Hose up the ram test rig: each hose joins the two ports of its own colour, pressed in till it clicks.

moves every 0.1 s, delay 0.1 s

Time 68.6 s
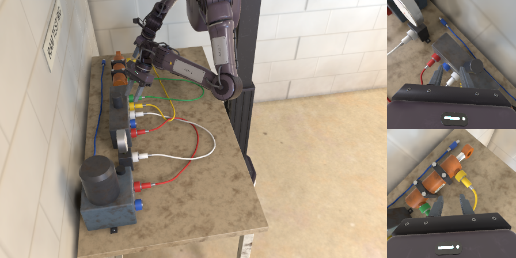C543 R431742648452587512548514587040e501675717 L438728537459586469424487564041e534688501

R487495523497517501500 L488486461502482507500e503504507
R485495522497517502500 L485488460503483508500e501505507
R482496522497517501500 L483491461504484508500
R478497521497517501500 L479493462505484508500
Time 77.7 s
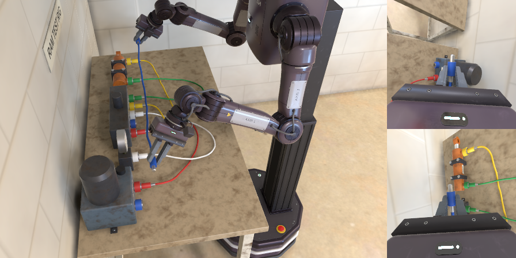C543 R441702611440577522580559514018e553700620 L472702427450577461420441486019e579700463

hold
hold
hold
hold
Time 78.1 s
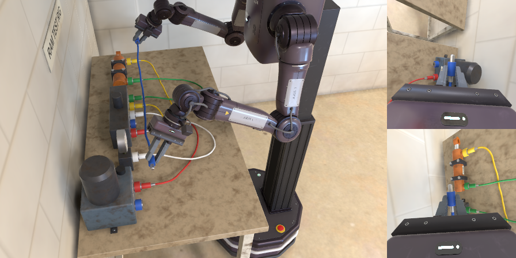C543 R440703612440577521580559514018e553700620 L471702428450577460420442487019e579700463

hold
hold
hold
hold
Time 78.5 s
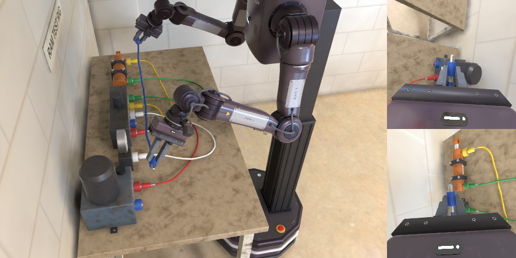C543 R440703612440577521580559514018e553700620 L472702428450577461420442487019e579700463

hold
R507504494501496500500 L506504501498504500500
R513510487503492500500 L509510502497508499500
R518516480505488500500 L512515503495512499500
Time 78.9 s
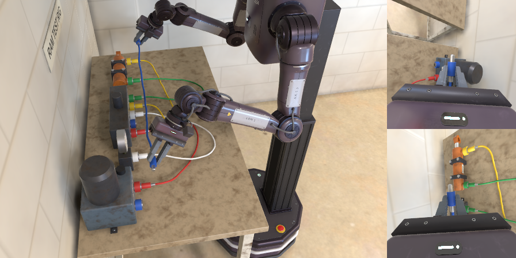C543 R442704610439577520579558518018e554700620 L473704428449577461419442491019e580701464

R520519477506485499500 L513518504493515498500
R520521474506483499500 L513520505493516497500
R519521472506483499500 L511520504493516496500
R517521472507483497500 L510520504492515495500
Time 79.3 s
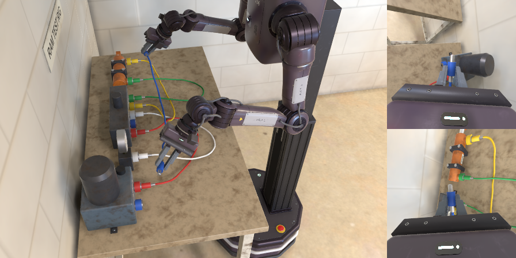C543 R450713599436576512573555541018e563698627 L478712430443575466418445515019e588703476

R515520472507483497500 L508520503493515494500
R513519470506484497500 L507520502493515493500
R512519471506484496500 L506518503493515492500
R511518471506483495500e490501498 L506518503494515492500
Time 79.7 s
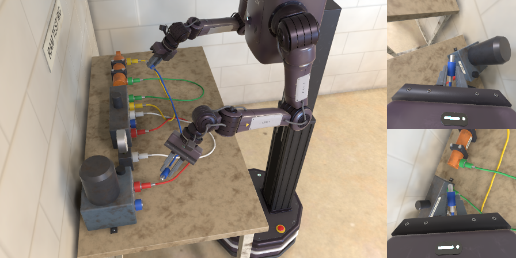C543 R456722586438578505562546564018e564694635 L481721431444577470419457540019e592703480

R510518470507483495500e487503495 L505517502495516492500
R508517471507484495500e487506489 L504517503496516492500e492501501
R507517471507485494500e487508483 L503517503496516492500e491501499
R507515470506485494500e487508481 L502516502497516493500e487501500
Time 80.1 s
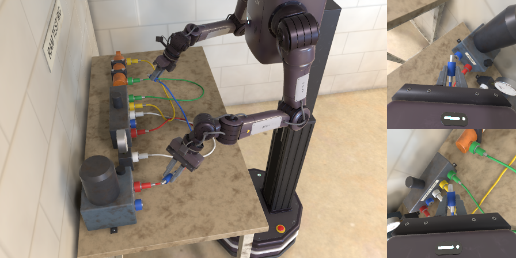C543 R460730574444583498547533582018e559694633 L482729433447582477428470562019e590703481

R507515470506484494500 L502516503498516493500e485501501
R507516471507484494500 L502515503497516493500e484501498
R507517471507484494500 L502515503497516492500e484501496
R507516471507484494500 L501516502497516492500
